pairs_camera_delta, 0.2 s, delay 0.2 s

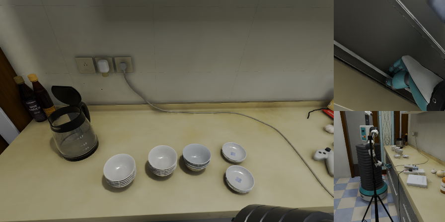R 314 411 651, -4 -85 53, -2 53 85, 4, tips 15 37 125, 21 55 126, 4 56 125, -12 58 121, -28 59 109. Base. Head -38 37. Camera 1488, 1 -79 -61

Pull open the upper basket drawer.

position x=+0 y=+0 z=+1 grip=-4 thumb thumb_x=+3 thumb_y=+26 thumb_z=-11 index index_x=-1 index_y=-12 index_z=-5 middle middle_x=+0 middle_y=-7 middle_z=-3 ring ring_x=+0 ring_y=-8 ring_z=+0 little little_x=+0 little_y=-8 little_z=+0 | base forward=+0 left=+0 turn_left=+0.0
